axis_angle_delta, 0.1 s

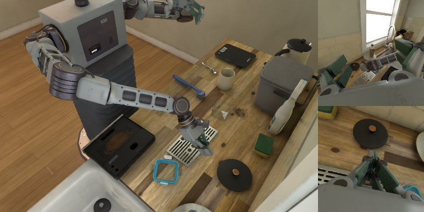R 804 -67 61, 68 1 -73, 0 -100 -1, 0. L 518 123 477, 67 -73 -14, -66 -67 33, 112. Camera 979 -555 876, -44 50 -74, 76 65 -1

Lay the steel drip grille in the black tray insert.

right position: -3.1 0.2 1.3; rotation: 0.44 0.72 -0.53 0.1; gripper: 1.8
left position: -0.1 0.0 0.0; rotation: 0.75 -0.59 0.29 0.1
